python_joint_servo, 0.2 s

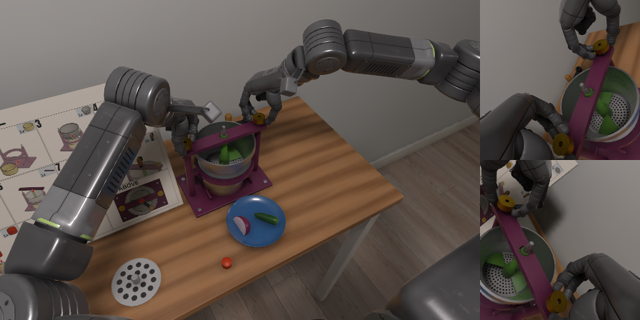R joints 89 27 -78 97 65 -72 40, 533 -19 185, 0 -1 -100, 85 52 -1, 23, tips 11 29 123, 22 71 125, 5 63 123, -10 43 56, -22 42 51. L joints 78 46 -61 99 76 -72 9, 536 162 187, 0 0 -100, -76 65 0, 26, tips 17 -25 124, 24 -66 125, 6 -66 125, -10 -42 56, -22 -42 51. Torso joints 266. Base. Camera 73 301 666, 57 -34 -75, -48 -87 2
right.servo_j([1.561, 0.477, -1.357, 1.700, 1.128, -1.257, 0.690])
right.gripper.move(0.023)
right.move_thumb(0.011, 0.029, 0.123)
right.move_index(0.022, 0.071, 0.125)
right.move_middle(0.005, 0.063, 0.123)
right.move_ring(-0.010, 0.043, 0.056)
right.move_little(-0.022, 0.042, 0.051)
left.servo_j([1.357, 0.798, -1.065, 1.733, 1.323, -1.262, 0.151])
left.gripper.move(0.026)
left.move_thumb(0.017, -0.025, 0.124)
left.move_index(0.024, -0.066, 0.125)
left.move_middle(0.006, -0.066, 0.125)
left.move_ring(-0.010, -0.042, 0.056)
left.move_little(-0.022, -0.042, 0.051)
torso.move(0.266)
base.move(0.000, 0.000, 0.000)

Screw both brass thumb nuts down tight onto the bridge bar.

right.servo_j([1.535, 0.498, -1.313, 1.575, 1.451, -1.133, 0.050])
right.gripper.move(0.008)
right.move_thumb(0.014, 0.031, 0.123)
right.move_index(0.022, 0.067, 0.125)
right.move_middle(0.005, 0.062, 0.123)
right.move_ring(-0.010, 0.043, 0.055)
left.servo_j([1.384, 0.767, -1.117, 1.852, 1.026, -1.414, 0.745])
left.gripper.move(0.024)
left.move_thumb(0.017, -0.027, 0.123)
left.move_middle(0.006, -0.065, 0.125)
left.move_ring(-0.010, -0.041, 0.056)
left.move_little(-0.021, -0.041, 0.052)
